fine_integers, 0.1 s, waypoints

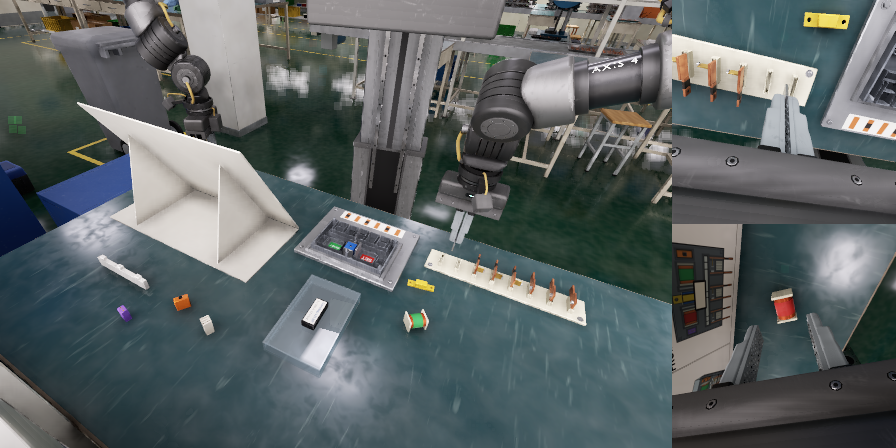R 156 -453 80, 0 0 -100, -97 -26 0, 46. L 299 195 91, 0 0 -100, -20 -98 0, 2. Base. Camera 837 92 502, -75 -20 -62, -29 96 3
15646,-45256,7993,24904,-19123,-3,4597,29856,19503,9131,31249,-3100,35,184,0,0,0

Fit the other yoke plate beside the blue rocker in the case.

15676,-45363,7932,25074,-19000,-29,4597,30302,16512,9904,31306,-3109,35,0,-29,0,-6
